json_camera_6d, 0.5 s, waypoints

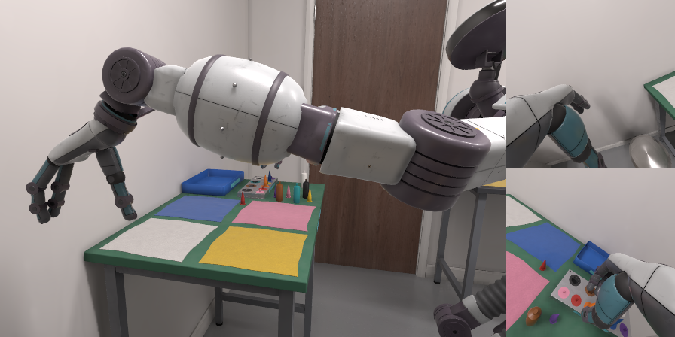R 72 -17 1417, 0 98 20, -97 -5 22, 36, tips 21 30 153, 30 86 154, 5 86 154. L -288 74 588, 0 98 21, 100 1 -5, 119, tips 21 13 152, 30 -130 154, 6 -130 154. Base. Camera 413, 0 -98 -21
{"right": {"position": [0.072, -0.017, 1.417], "rotation": [-0.229, 0.198, -0.953, -0.973, -0.050, 0.224], "gripper": 0.036, "thumb": [0.021, 0.030, 0.153], "index": [0.030, 0.086, 0.154], "middle": [0.005, 0.086, 0.154]}, "left": {"position": [-0.288, 0.074, 0.588], "rotation": [0.054, -0.210, 0.976, 0.999, 0.011, -0.053], "gripper": 0.119, "thumb": [0.021, 0.013, 0.152], "index": [0.030, -0.130, 0.154], "middle": [0.006, -0.130, 0.154]}, "base": [0.000, 0.000, 0.000]}

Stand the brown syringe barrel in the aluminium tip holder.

{"right": {"position": [0.107, 0.008, 1.328], "rotation": [0.352, 0.188, -0.917, -0.936, 0.073, -0.344], "gripper": 0.036, "thumb": [0.021, 0.030, 0.153], "index": [0.030, 0.086, 0.154], "middle": [0.005, 0.086, 0.154]}, "left": {"position": [-0.288, 0.074, 0.588], "rotation": [0.054, -0.209, 0.976, 0.999, 0.012, -0.053], "gripper": 0.119, "thumb": [0.021, 0.013, 0.152], "index": [0.030, -0.130, 0.154], "middle": [0.006, -0.130, 0.154]}, "base": [0.000, 0.000, 0.000]}
